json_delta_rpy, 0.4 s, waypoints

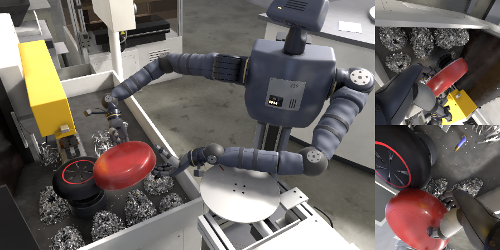R 314 -601 247, 75 66 -4, -2 -5 -100, 63, tips 15 8 124, 22 88 125, 4 85 125, -13 86 122, -28 88 109. L 399 -410 312, 0 -98 20, -14 20 97, 96, tips 15 12 123, 21 -99 126, 4 -106 125, -13 -107 121, -28 -104 102. Camera 1116 -71 1061, -77 -23 -60, -29 96 1

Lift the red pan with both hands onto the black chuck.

{"right": {"position": {"x": -19.8, "y": 36.6, "z": 12.2}, "rotation": {"roll": 0.7, "pitch": 8.1, "yaw": -14.5}, "grip": 0.65, "thumb": {"thumb_x": 0.1, "thumb_y": -0.6, "thumb_z": 0.0}, "index": {"index_x": 0.0, "index_y": -0.9, "index_z": 0.1}, "middle": {"middle_x": 0.0, "middle_y": 0.1, "middle_z": -0.1}, "ring": {"ring_x": 0.0, "ring_y": -0.6, "ring_z": 0.0}, "little": {"little_x": -0.1, "little_y": -0.5, "little_z": 0.1}}, "left": {"position": {"x": -0.5, "y": 0.3, "z": 1.0}, "rotation": {"roll": 0.0, "pitch": -0.1, "yaw": 0.0}, "thumb": {"thumb_x": 0.0, "thumb_y": -0.4, "thumb_z": 0.1}, "index": {"index_x": 0.0, "index_y": 3.5, "index_z": 0.7}, "little": {"little_x": -0.1, "little_y": 0.1, "little_z": 0.1}}}
